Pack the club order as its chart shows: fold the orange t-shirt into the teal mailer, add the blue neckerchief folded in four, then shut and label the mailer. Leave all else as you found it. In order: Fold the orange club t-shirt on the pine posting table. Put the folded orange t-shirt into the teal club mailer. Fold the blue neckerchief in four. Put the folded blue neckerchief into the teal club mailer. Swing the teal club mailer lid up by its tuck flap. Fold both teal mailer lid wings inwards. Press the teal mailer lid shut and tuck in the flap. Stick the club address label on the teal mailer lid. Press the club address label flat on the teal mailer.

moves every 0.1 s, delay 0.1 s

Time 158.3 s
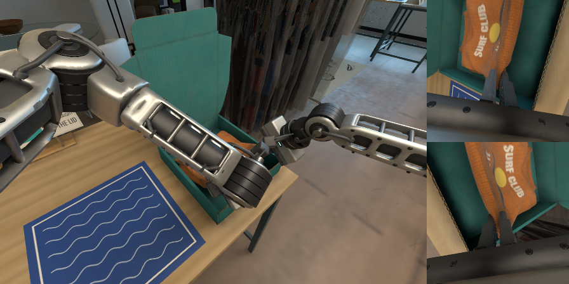C545 R530607344456582535449444566007e607554276 L503607322485581557551556434007e450530313 E505545

R503512497497499497500 L502512497497500497500
R503512497497499497500 L502512497497500497500
R501511498497500498500 L501511498497500498500
R500510500 L500511500498500499500
R500510500499500499500 L500510500499500499500
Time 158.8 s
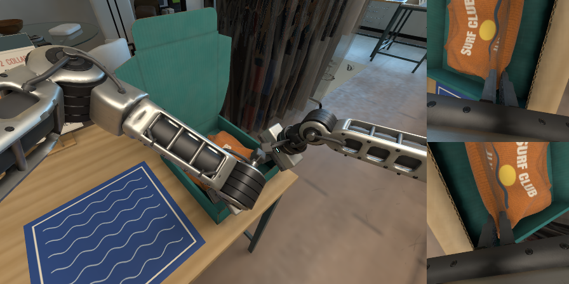C545 R531613343459586530447451569007e606556277 L504613320489585552553549431007e449535313 E505545

R500510500499500499500 L500510500499500499500
R500510500499500499500 L500510500499500499500
R500510500499500499500 L500509501499500499500
R499506500 L500505501
hold
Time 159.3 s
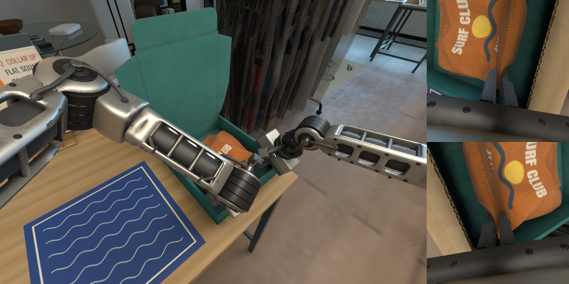C545 R531618343461587529446453570007e604558278 L504618321490586550554547430007e448538313 E505545

hold
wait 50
R500500500500500500506 L500500500500500500506
R499499502 L499499501
R498498503500500500512 L498498503500500500512
R497498504 L497498504
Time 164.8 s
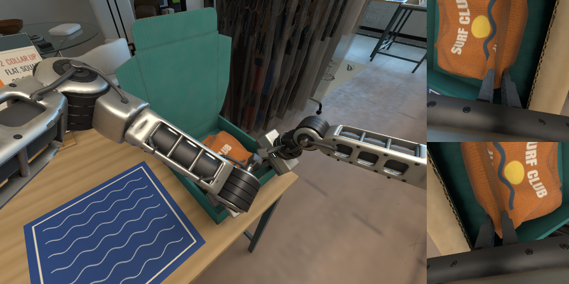C545 R530619343461587529446453570013e603558278 L503618321490586550554547430013e448538313 E505545

R498497504 L497497503
R500494501 L499494499
R503490497 L500491496
R505489496 L501489494
R505490496 L501489494
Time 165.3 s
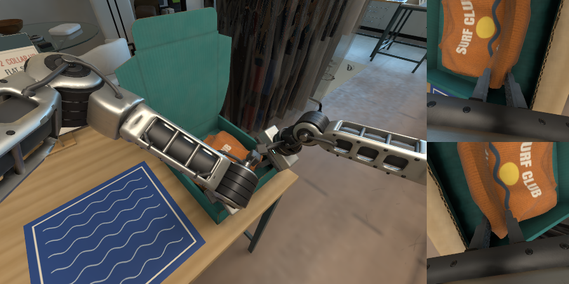C545 R530615344461587529446453570026e604557279 L503616321490586550554547430026e446536313 E505545

R505490497 L501490494e504492500
R505489497499500500503 L502490494500500500503
R505489497 L502489494
R505489497500500500500 L501489494
R505489496 L501490493
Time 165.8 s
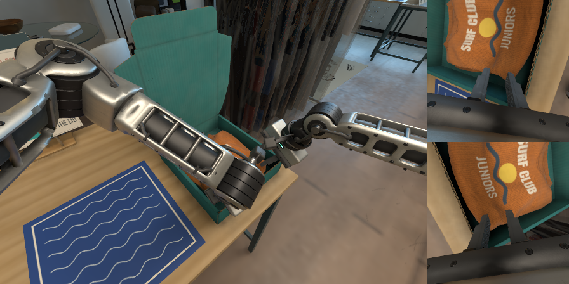C545 R533609342461588528446453570029e607554277 L503609318490586550554547430029e447532313 E505545

R505489496 L500489493499500500500
R506485495497500496500 L493485493494498499500
R508482495494500491500 L485482492489497498500
R508480495493499489500 L482480491487496497500
R508480494492499489500 L482480491487496497500
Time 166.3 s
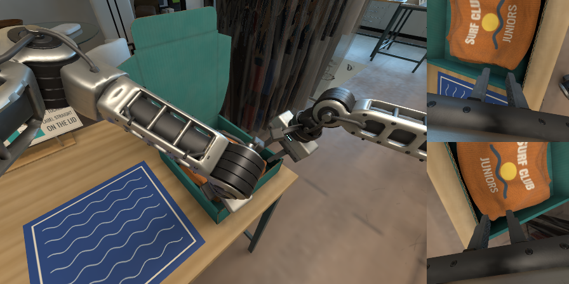C545 R536601340466591524443460572029e608549277 L500602313490590542556540428029e441528313 E505545

R508480494492499490500 L482480491487496497500
R507482494493499490500 L480482491488496497500
R503487497495500493500e493486510 L472490495491498497500e463494490
R497493500497500495500 L464499499494499498500
R495495501498500496500 L460504500495499499500
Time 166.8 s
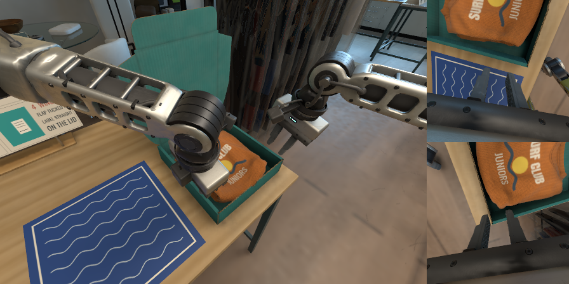C545 R540592337483598512437480575029e604541283 L488592309494598521563520425029e422524309 E505545

R494496500498500497500 L459504500496500500500
R495495500497500497500 L459504500496500499500
R494495500497500497500 L459504500496500499500
R494495501498500497500 L459504500496500499500
R495496501498500497500 L460503500496500499500e466501467
